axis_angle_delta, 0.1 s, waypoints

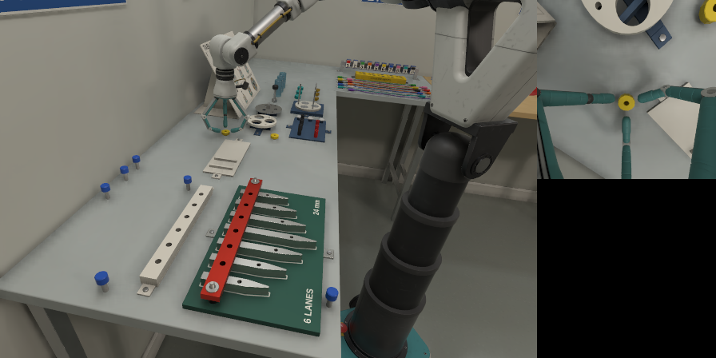R 350 -602 -3, 0 0 -100, 18 98 0, 42, tips 0 -28 168, 24 13 167, -24 13 168. Base. Camera 552 404 473, -30 -79 -54, -95 31 7

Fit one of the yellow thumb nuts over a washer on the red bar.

position: -0.1 0.0 -1.4; rotation: -0.88 -0.44 -0.17 0.3; gripper: 4.2; thumb: 0.0 0.0 0.0; index: 0.0 0.1 0.0; middle: 0.0 0.0 0.0
base: 0.0 0.0 0.0
